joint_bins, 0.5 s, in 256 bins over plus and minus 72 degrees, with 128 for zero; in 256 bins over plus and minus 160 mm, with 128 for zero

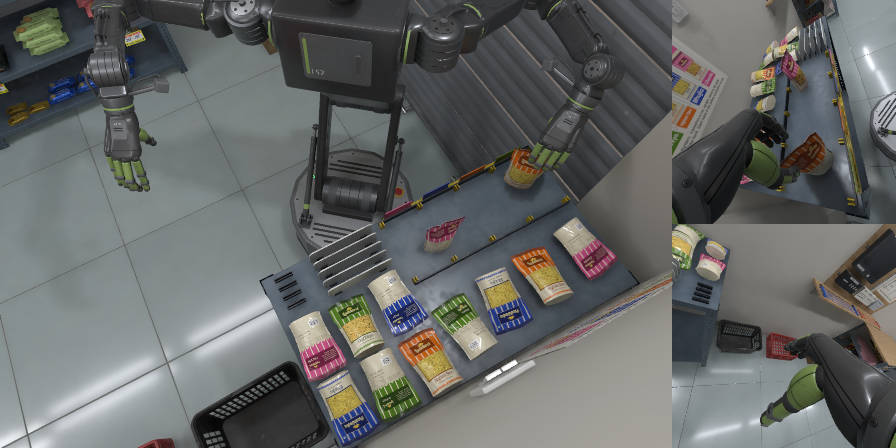R joints 76 93 -60 121 88 -69 19, 400 -379 245, -1 1 -100, 98 19 -1, 96, tips 15 -12 123, 21 106 124, 4 106 125, -13 107 122, -28 104 102. L joints 95 145 -91 119 116 -70 -53, 137 510 160, 0 0 -100, -92 39 0, 46, tips 15 -17 124, 21 -77 126, 4 -77 125, -13 -78 122, -27 -79 109. Torso joints 461. Base. Camera 826 202 1170, -37 -12 -92, -22 97 -4

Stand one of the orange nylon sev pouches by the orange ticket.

128 128 127 128 128 129 128 255 128 128 128 128 128 128 128 128 128 128 128 128 128 128 128 134 129 111 126 119 135 122 120 128 128 128 128 128 128 128 128 128 128 128 128 128 128 128 130 128 128 128
